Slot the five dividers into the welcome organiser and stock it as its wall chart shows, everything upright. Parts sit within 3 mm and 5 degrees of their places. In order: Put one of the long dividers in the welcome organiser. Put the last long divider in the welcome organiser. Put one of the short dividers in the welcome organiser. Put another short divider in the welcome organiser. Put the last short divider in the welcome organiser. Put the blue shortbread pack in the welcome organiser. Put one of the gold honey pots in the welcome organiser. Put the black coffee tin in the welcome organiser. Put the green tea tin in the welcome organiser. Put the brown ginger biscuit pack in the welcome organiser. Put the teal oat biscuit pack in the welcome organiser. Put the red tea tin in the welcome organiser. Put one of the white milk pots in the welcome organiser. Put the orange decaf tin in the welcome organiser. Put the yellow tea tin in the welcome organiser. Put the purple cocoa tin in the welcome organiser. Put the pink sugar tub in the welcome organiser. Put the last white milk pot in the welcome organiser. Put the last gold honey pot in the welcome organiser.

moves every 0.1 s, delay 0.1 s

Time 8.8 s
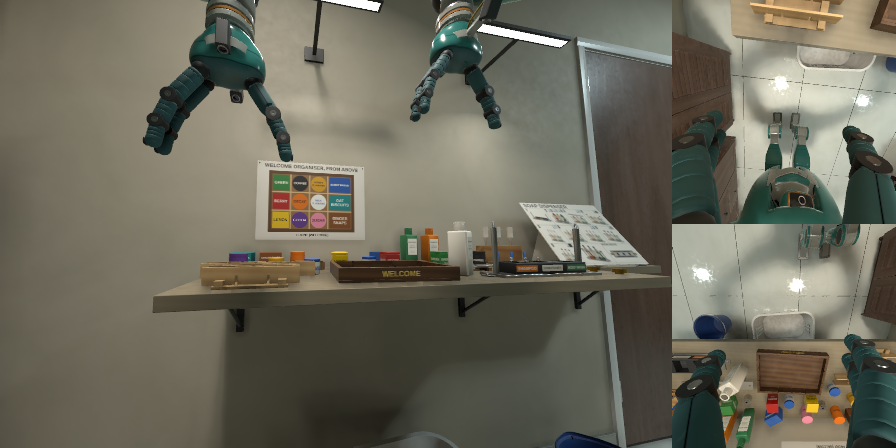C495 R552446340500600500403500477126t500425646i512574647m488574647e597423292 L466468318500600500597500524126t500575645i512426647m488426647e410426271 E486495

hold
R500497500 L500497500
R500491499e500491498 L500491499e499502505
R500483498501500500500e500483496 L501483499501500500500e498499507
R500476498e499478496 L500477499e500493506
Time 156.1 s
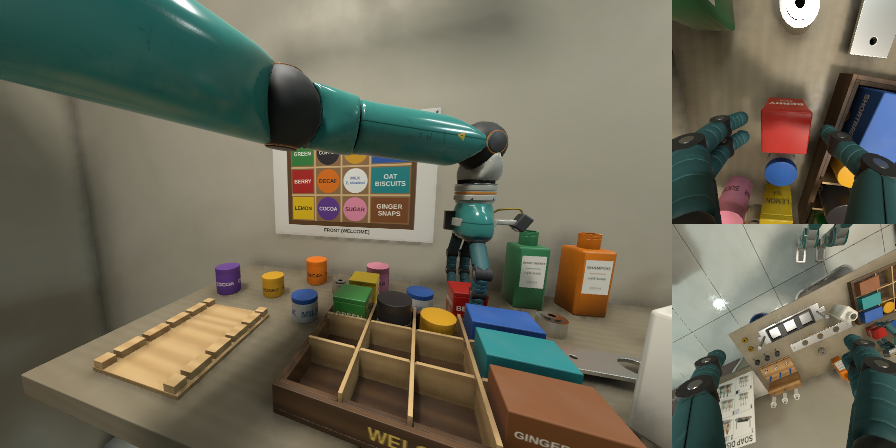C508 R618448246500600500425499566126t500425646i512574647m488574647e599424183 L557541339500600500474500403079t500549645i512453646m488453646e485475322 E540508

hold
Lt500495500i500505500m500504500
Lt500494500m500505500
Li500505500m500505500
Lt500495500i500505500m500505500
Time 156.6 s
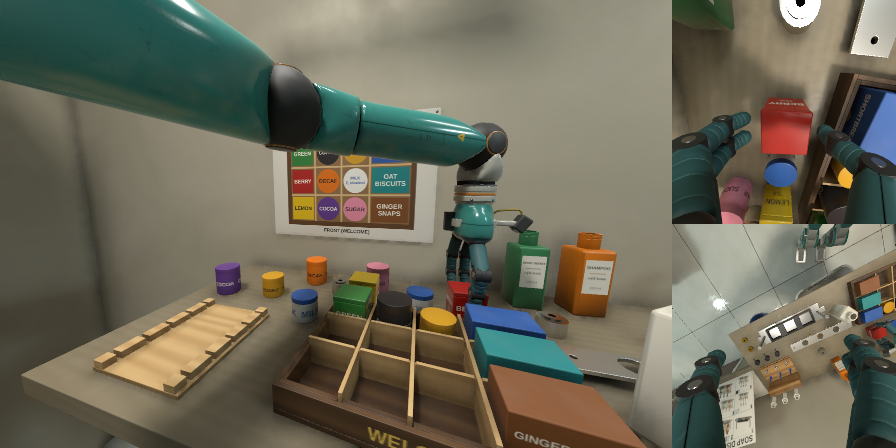C508 R618448246500600500425499566126t500425646i512574647m488574647e599424183 L557541339500600500474500403070t500544645i512457646m488457646e485475322 E540508

Lt500495500i500505500m500505500
Lt500495500i500505500m500505500
Lt500495500i500505500m500505500
Lt500495500i500505500m500505500
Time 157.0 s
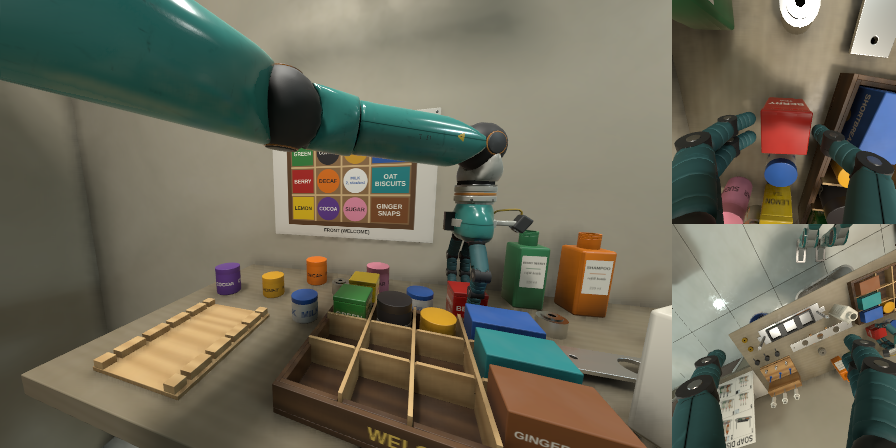C508 R618448246500600500425499566126t500425646i512574647m488574647e599424183 L557541339500600500474500403059t500538645i512462646m488462646e485475322 E540508

Lt500495500i500505500m500505500
Lt500495500i500505500m500505500
Lt500495500i500505500m500505500
Lt500495500i500505500m500505500
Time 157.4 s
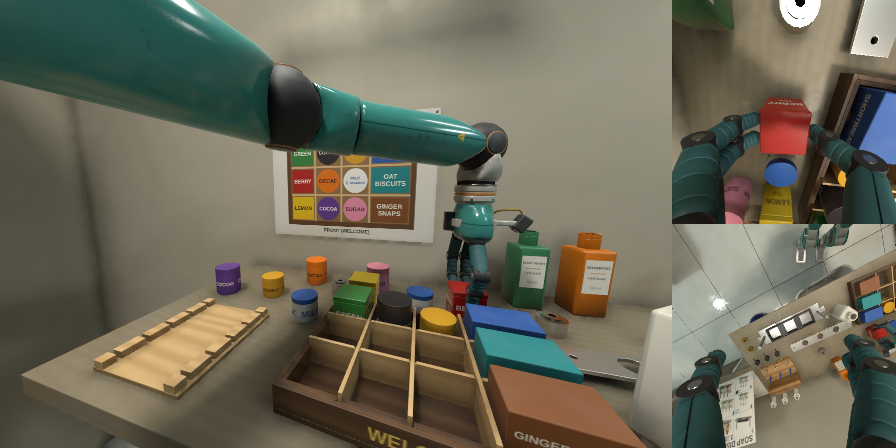C508 R618448246500600500425499566126t500425646i512574647m488574647e599424183 L557541339500600500474500403048t500533645i512468647m488468647e485475322 E540508

Lt500499500i500501500m500501500
Lt500493498i500505499m500505499
Lt500485496i500511498m500511498
Lt500480494i500515496m500515496
L500499500i500515496m500515496
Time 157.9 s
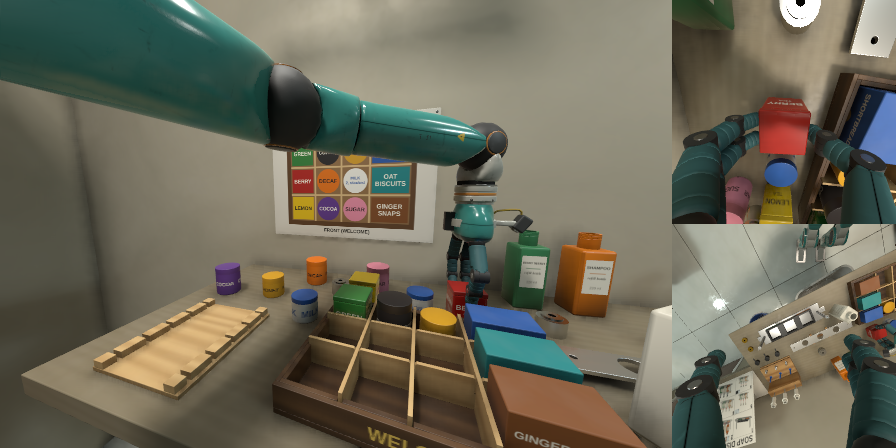C508 R618448246500600500425499566126t500425646i512574647m488574647e599424183 L557541339500600500474500403045t500531645i512469646m488469646e485475322 E540508

L500494500t500480494i500516496m500516496
L499487499
L497475498500497500500
L492466496500493500500
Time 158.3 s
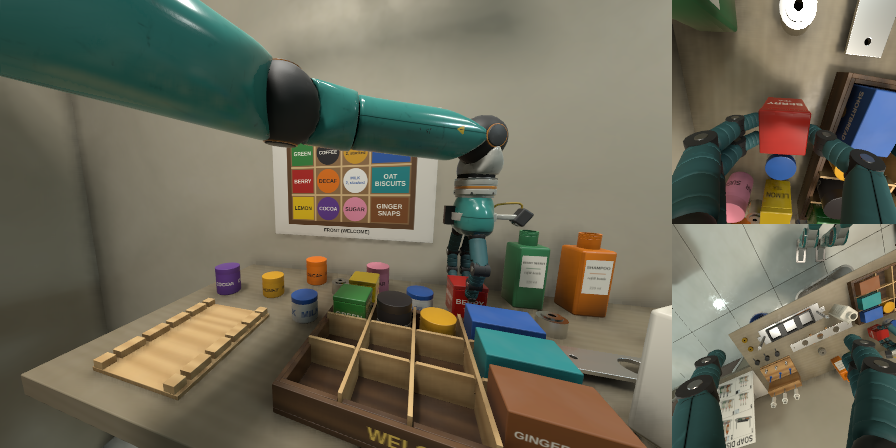C508 R618448246499600500425499566126t500425646i512574647m488574647e599424183 L557535339500600500476500403044t500531645i512469646m488469646e484472323 E540508

L482464493500486500500e478475510
L471470488500478500500e467477513
L459481483500469500500
L451489479500462500500
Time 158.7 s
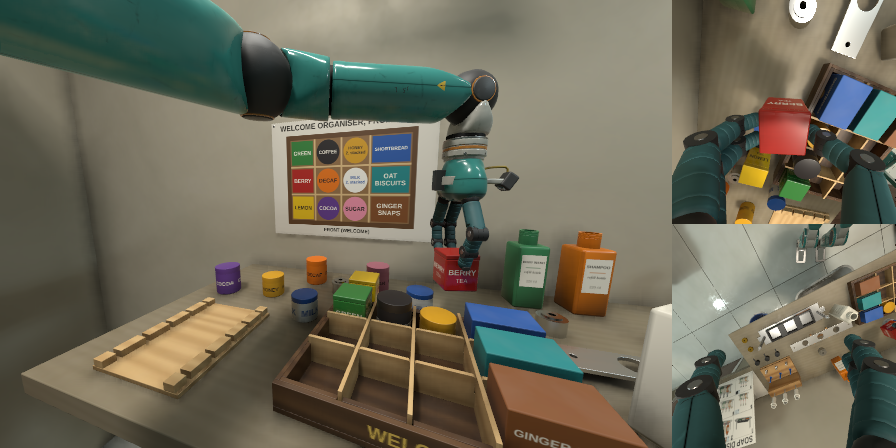C508 R618447246499600500425499566126t500425646i512574647m488574647e599424183 L545522334500600501507501400044t500531645i512469646m488469646e470463328 E540508

L446498477499458500500
L444500477499456500500
L444500476499456500500
L446500476499458500500e450488498
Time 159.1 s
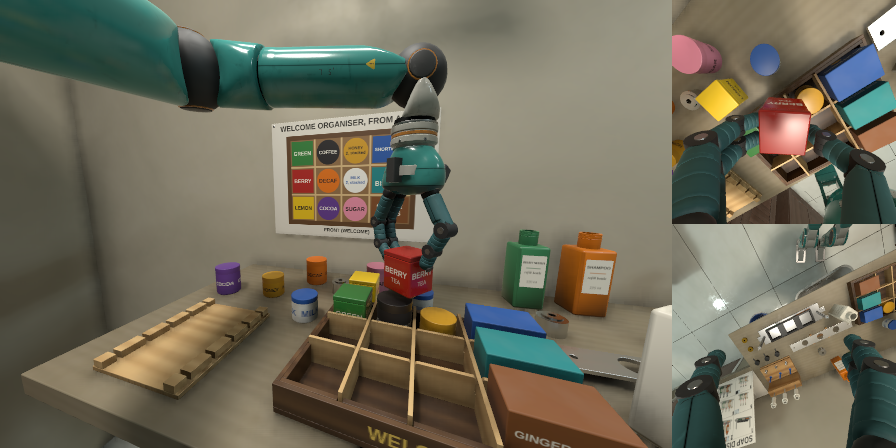C508 R618448246499600500425499566126t500425646i512574647m488574647e599424183 L522522324501600501564500423044t500531645i512469646m488469646e446459331 E540508

L453501479499463501500
L461501483499469501500
L473501489499478500500
L484500493499487500500
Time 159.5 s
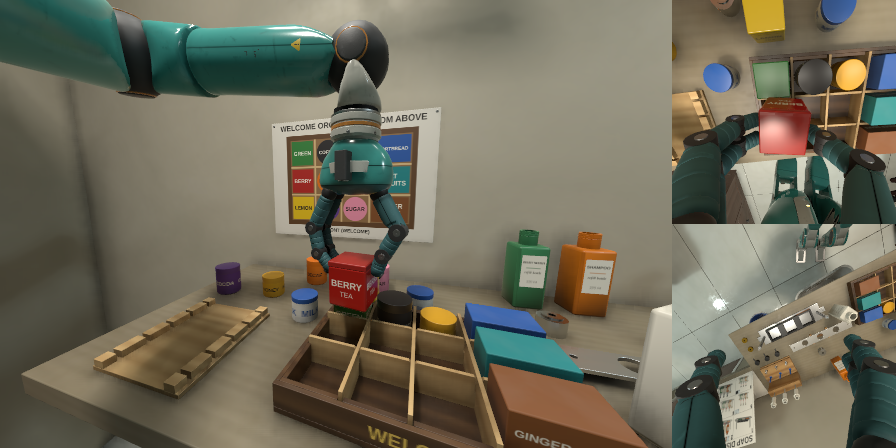C508 R618448246499600500425499566126t500425646i512574647m488574647e599424183 L506522318501600500590499457044t500531645i512469646m488469646e433456330 E540508

L493500497500494501500
L498500499500498501500
hold
hold
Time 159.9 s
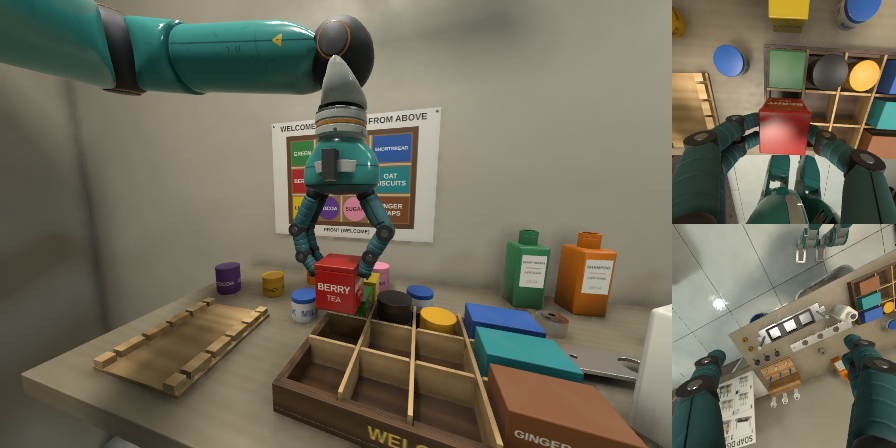C508 R618448246499600500425499566126t500425646i512574647m488574647e599424183 L503522316500600500594500465044t500531645i512469646m488469646e429455329 E540508

L501510500499500500500
L502522500
L501531500
L500533501
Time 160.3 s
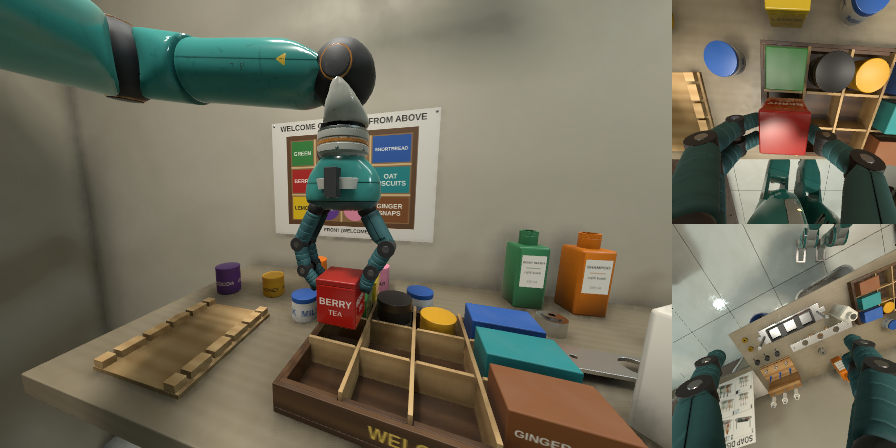C508 R618448246500600500425499566126t500425646i512574647m488574647e599424183 L503530317500600499594500465044t500531645i512469646m488469646e430459330 E540508

L500526500500500500500
L500517500
L500509500
L500505500
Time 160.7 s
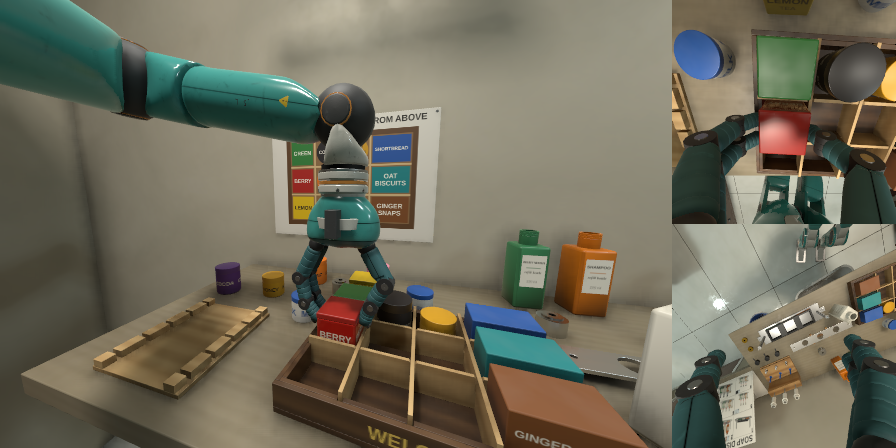C508 R618448246500600500425499566126t500425646i512574647m488574647e599424183 L503538317500600499594500465044t500531645i512469646m488469646e431463331 E540508

L500502500
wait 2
L500501500t500490498i500508499m500508499
Lt500499500i500501500m500501500
Lt500501500i500498500m500498500
Lt500503500i500497500m500497500
Lt500503500i500496500m500496500
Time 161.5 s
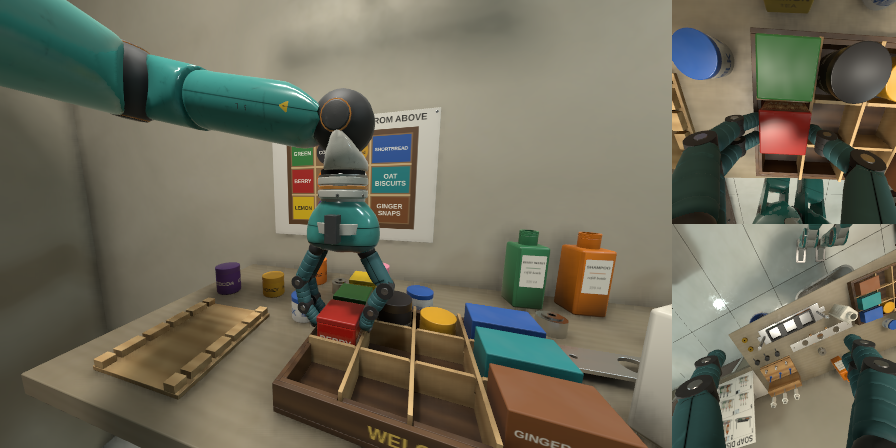C508 R618448246499600500425499566126t500425646i512574647m488574647e599424183 L503539317500600499594500465048t500533645i512468646m488467646e431464331 E540508

Lt500506500i500495500m500495500
hold
hold
hold
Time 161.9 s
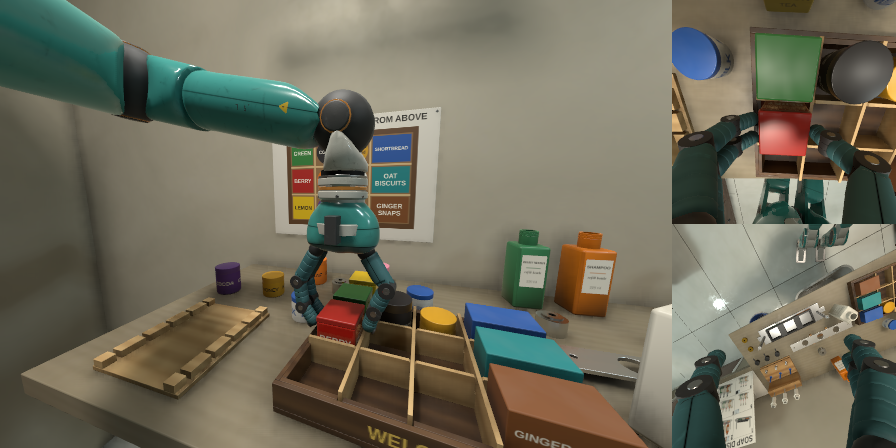C508 R618448246500600500425499566126t500425646i512574647m488574647e599424183 L503539317500600499594500465059t500538645i512463646m488463646e431464331 E540508

hold
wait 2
L500494500
L501488500
L504479503e502488498
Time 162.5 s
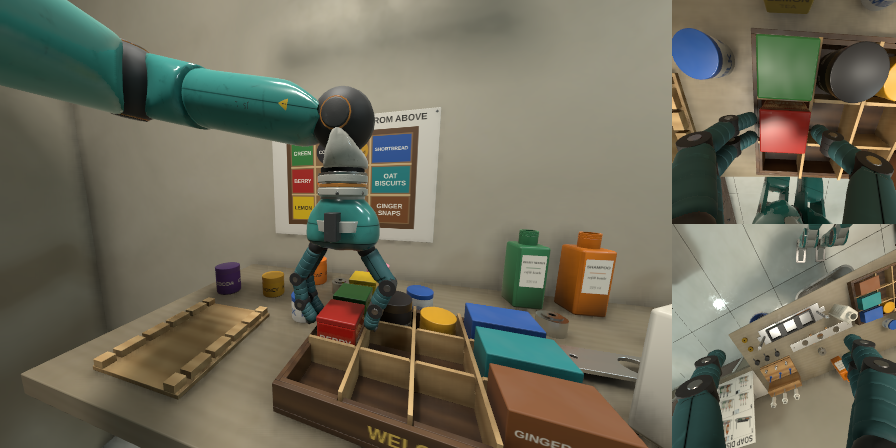C508 R618448246500600500425499566126t500425646i512574647m488574647e599424183 L503537317500600499594499465059t500539645i512463646m488462646e431463331 E540508

L509473507e506485498
L518475514500499500500
L526484520
L536493527500499500500
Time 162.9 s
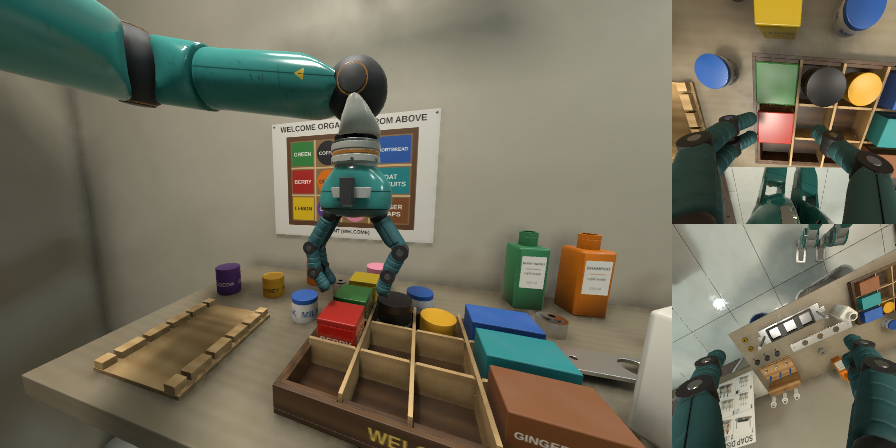C508 R618448246500600500425499566126t500425646i512574647m488574647e599424183 L509528321500600499594499466059t500539645i512463646m488462646e434459330 E540508

L542499532501498500500
L545504535501498500500
L545505535501498500500
L539506530
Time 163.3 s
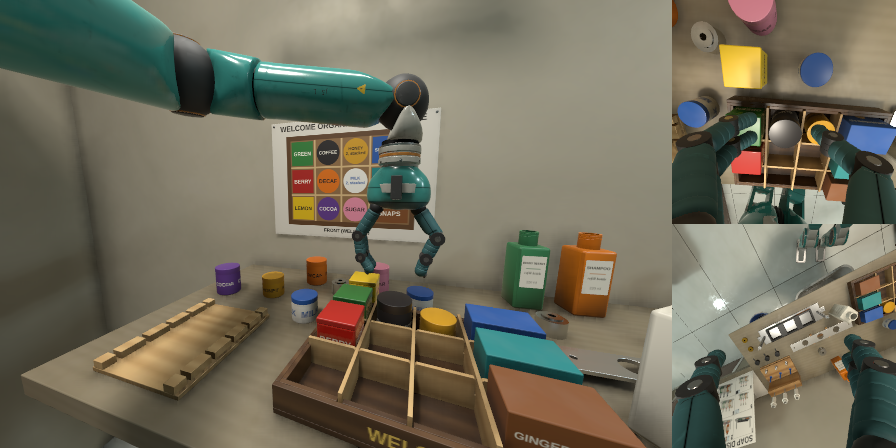C508 R618448246500600500425500566126t500425646i512574647m488574647e599424183 L529528336500600499595500468059t500539645i512463646m488462646e455463331 E540508

L531506524501499500500
L522505517
L513503511501499499500
L506502505
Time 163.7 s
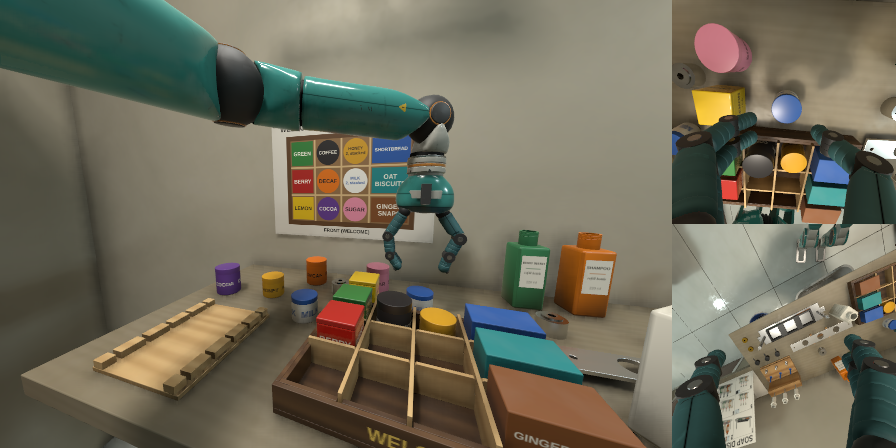C508 R618448246500600500425499566126t500425646i512574647m488574647e599424183 L539530344500600499595500469059t500539645i512463646m488462646e466466329 E540508

L501501502
L500500500501500500500
hold
L500502500
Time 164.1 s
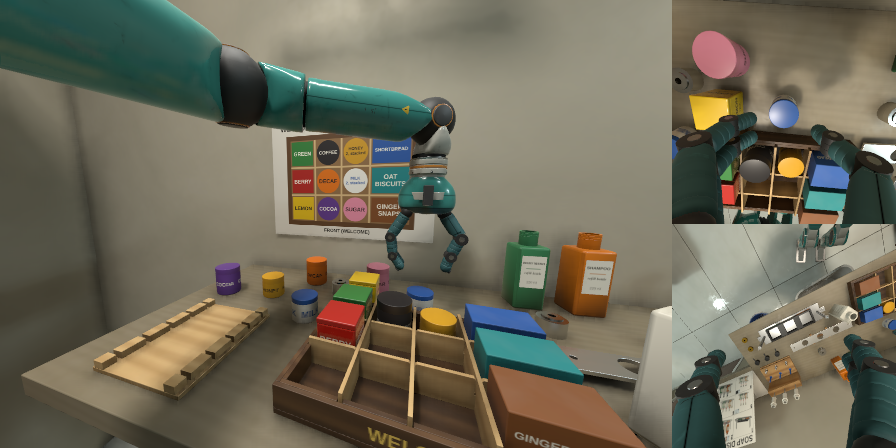C508 R618448246500600500425499566126t500425646i512574647m488574647e599424183 L540530344500600500595500470059t500539645i512463646m488462646e466466329 E540508

L499511501
L498520501
L498523500
L500520500
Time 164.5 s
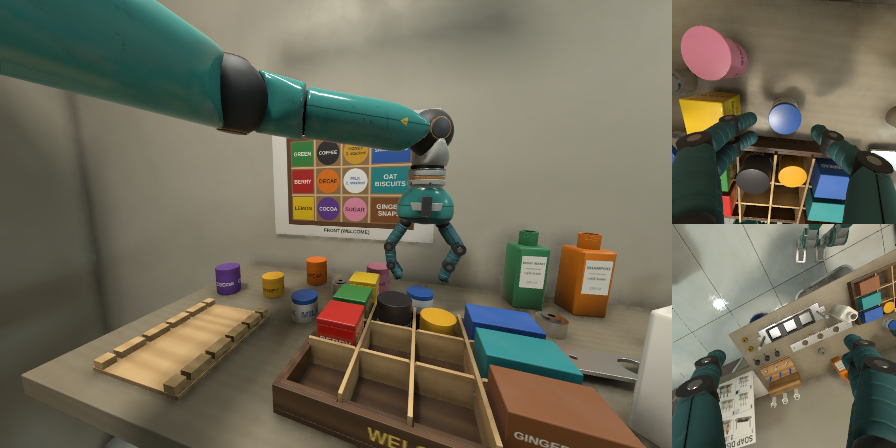C508 R618448246499600500425499566126t500425646i512574647m488574647e599424183 L539537344500600500595500470059t500539645i512463646m488462646e466469330 E540508

L500515500
L500511500
L500506500
L500504500
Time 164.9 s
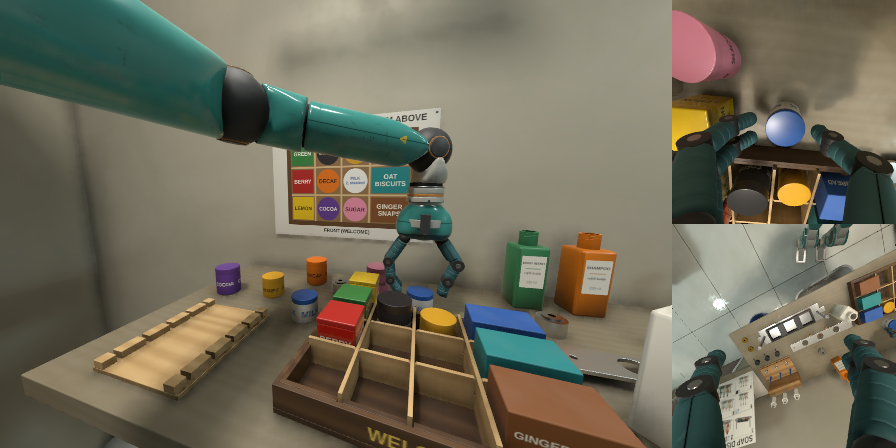C508 R618448246500600500425499566126t500425646i512574647m488574647e599424183 L539542344500600500595500470059t500539645i512463646m488462646e467472330 E540508

hold
hold
hold
L500500499
L500501499
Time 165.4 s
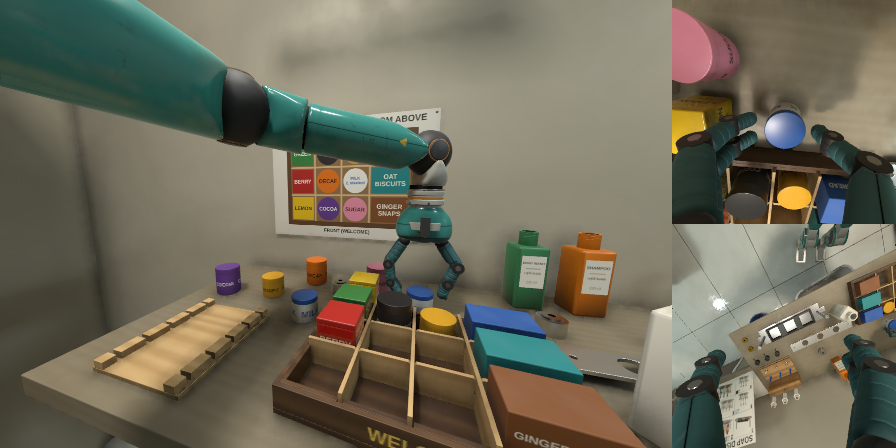C508 R618448246500600500425499566126t500425646i512574647m488574647e599424183 L539542344500600500595500470059t500539645i512463646m488462646e467472330 E540508

hold
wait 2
Lt500495500i500505500m500505500
hold
Lm500505500
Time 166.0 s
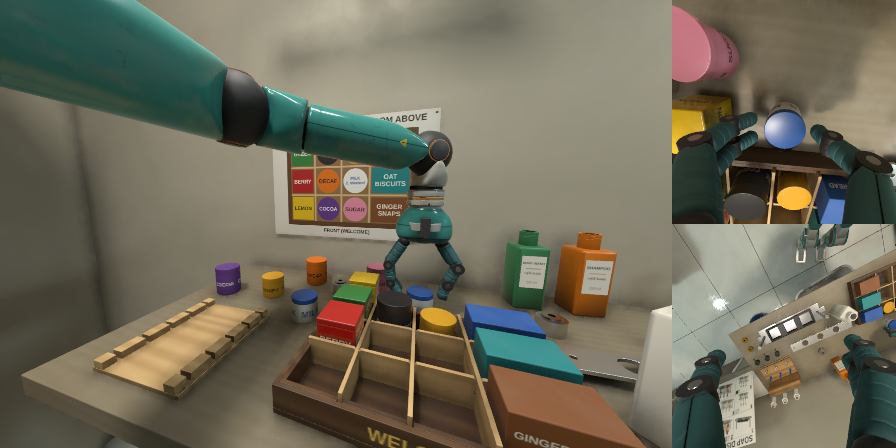C508 R618448246500600500425499566126t500425646i512574647m488574647e599424183 L539543344500600500595500470053t500536645i512465646m488465646e467472330 E540508

Lt500495500i500505500m500505500
Li500505500m500505500
Lt500496500i500505500m500505500
Lt500496500i500505500m500505500
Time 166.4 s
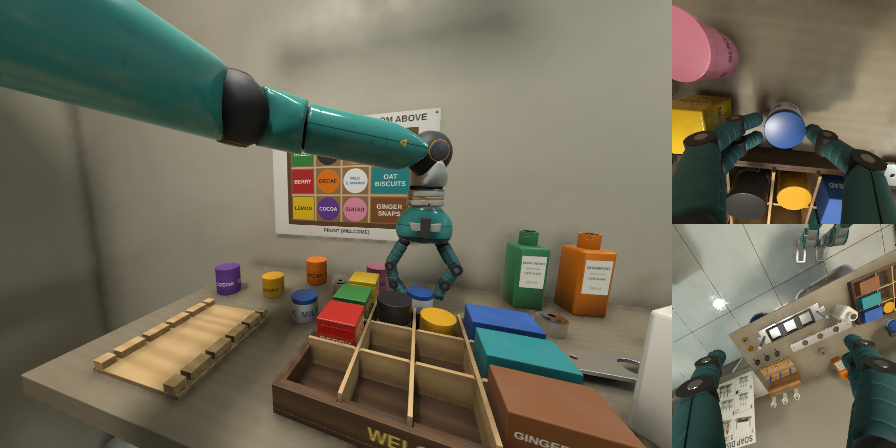C508 R618448246500600500425499566126t500425646i512574647m488574647e599424183 L539543344500600500595500470045t500532645i512470646m488470646e467472330 E540508

Lt500496500i500505500m500505500
Lt500499500i500505500m500505500
Lt500497499i500502499m500502499
Lt500489497i500507498m500507498
Lt500481494i500512496m500512496
L500496500t500480494i500514496m500514496
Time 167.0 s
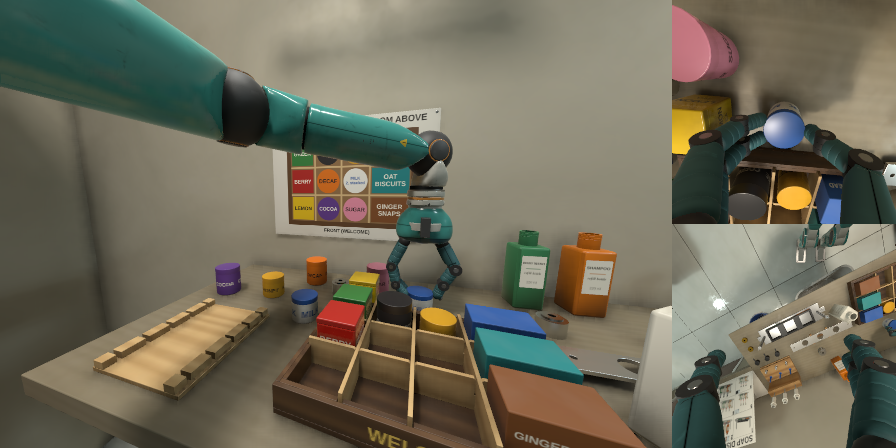C508 R618448246500600500425499566126t500425646i512574647m488574647e599424183 L539543344500600500595500470038t500529645i512474646m488474646e467472330 E540508

L500490500t500481494i500515496m500515496e500491500
L500478498500498500500
L499465493500495500500
L497459483500488500500
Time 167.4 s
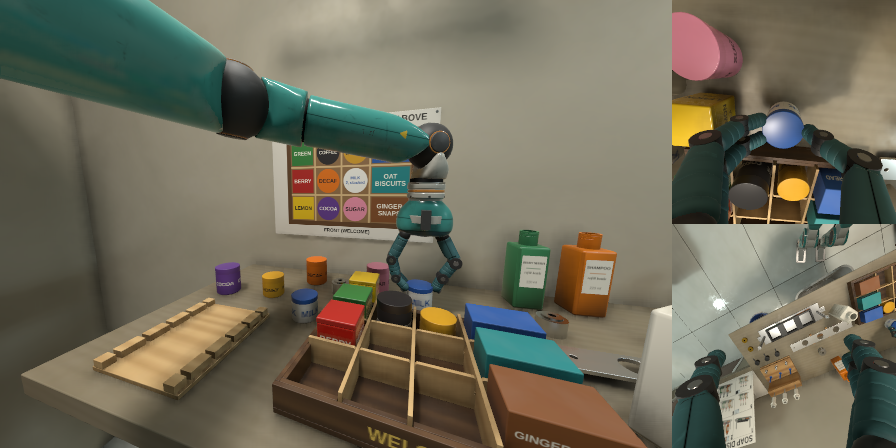C508 R618448246499600500425499566126t500425646i512574647m488574647e599424183 L539538344500600500596500471037t500528645i512474646m488474646e466469330 E540508

L494460471500478500500
L492470459500469500500
L490483449500462500500
L488498445500459500500
